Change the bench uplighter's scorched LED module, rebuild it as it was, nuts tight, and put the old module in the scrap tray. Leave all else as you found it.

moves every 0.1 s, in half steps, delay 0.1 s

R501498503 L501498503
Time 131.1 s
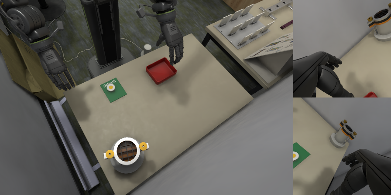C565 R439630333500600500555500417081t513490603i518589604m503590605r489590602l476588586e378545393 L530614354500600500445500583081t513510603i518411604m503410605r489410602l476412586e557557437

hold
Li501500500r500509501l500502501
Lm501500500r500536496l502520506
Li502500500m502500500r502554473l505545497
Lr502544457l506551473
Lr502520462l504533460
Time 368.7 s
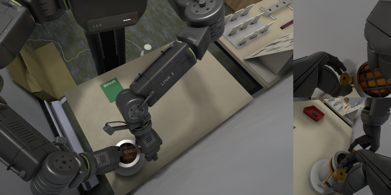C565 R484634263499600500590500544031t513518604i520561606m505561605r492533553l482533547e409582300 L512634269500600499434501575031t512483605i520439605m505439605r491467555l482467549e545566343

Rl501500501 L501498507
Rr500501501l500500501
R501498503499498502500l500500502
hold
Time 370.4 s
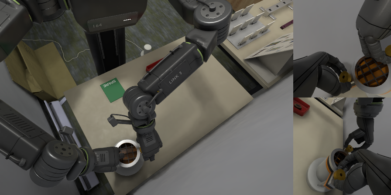C565 R484634263497600500600503508020t512524604i520556606m505556605r492534553l483533548e403578302 L512634269500600501466499594020t514477604i520444605m505445604r492467552l482466547e554570346

R500498504500626496500r500500498l500500498e490444511 L502498501496628503500t499485495r500500498
R500498504498624495500 L503496499496626503500i499508498r500500498l500499498
R503498504497628496500r500500498l500501498 L503496499496628503500
R502496501496632498500 L501496498496632503500
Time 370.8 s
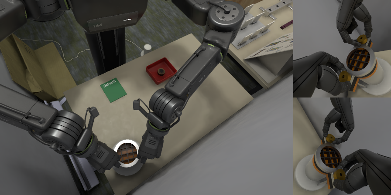C565 R485634263498600502579503439019t513524604i521556606m505556605r492534550l482533546e400569304 L512634269501600502539498592019t514475604i520443605m505444605r492467550l482466545e564575350

R502496501496636498500e582482481 L501498498498636504500r500499499l500499498
R502496501496612500500r499501498l500501499 L500498500497612505500e421542461
R500496500496570500500 L498498504497572505500
L498496504t497485495r500499499
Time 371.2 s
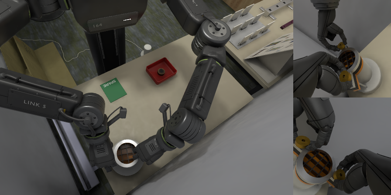C565 R485634263500600502518502402019t513524604i520555606m505556605r492534548l482534544e409566302 L513634269502600501590498544020t515476604i520443605m505444605r492466548l482465543e557586346

Rt502510497i499493498m500497499r500501499l500501499 L498496504499512502500
hold
Rr500501499
Rr500501500
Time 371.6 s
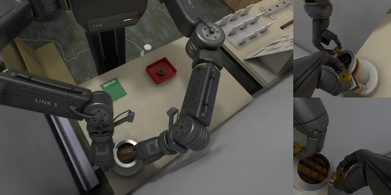C565 R485634263500600500504500400020t513522604i521554606m505555605r491535547l482535543e413565301 L512634269500600500595500530019t513476604i520443605m505444605r492465548l481465542e554587345

Lt498486495m500507497r500499499
hold
hold
hold
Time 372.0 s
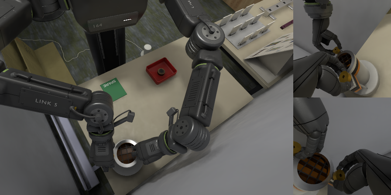C565 R485634263500600500505500400020t513522604i521554606m505555605r492536547l482535543e413565301 L512634269500600500595500530020t513476604i520443605m505444604r492464547l481465542e554587345

R498496504t502508498i499495498m500498499 Lt498489497i500505499m500505498
Rt500502500i500499500m500499500 Lt499497500i500501500m500501500
R499496502500494500500t500499500i500501500m500501500 L501496503500494500500t500501500i500499500m500499500
R499498502500482500500t500499500i500501500m500501500 L501498503500482500500t500501500i499499500m500499500
R499498502500446500500t500498500i500502500m500502500e463502507 L501498503500446500500t500501500i500498500m500498500
